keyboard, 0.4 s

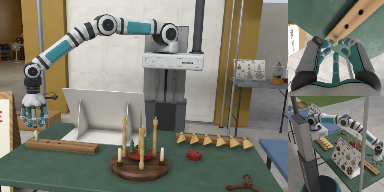R -501 415 1175, 0 100 0, -32 0 -95, 32, tips 0 -24 146, 23 -7 147, 14 19 147, -14 19 146, -22 -7 147. Base. Camera 529, 1 22 98, 100 -3 0

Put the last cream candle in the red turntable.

> d1 f6 w1 x1
